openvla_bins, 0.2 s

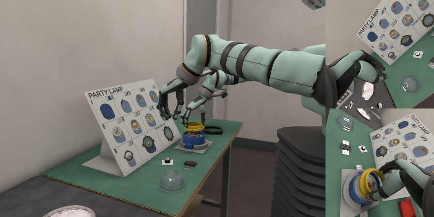R 130 62 1042, 3 98 22, -95 9 -29, 62, tips 12 2 104, 18 77 106, 4 77 105. L 25 19 713, 1 97 23, 89 10 -45, 7, tips 12 -29 104, 18 -49 105, 4 -49 106. Camera 401, -1 -97 -23

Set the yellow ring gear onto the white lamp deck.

128 137 130 128 128 127 149 128 128 128 128 128 128 128 128 128 128 128 128 128 128 128 22 128 128 128 128 128 128 128 128 128
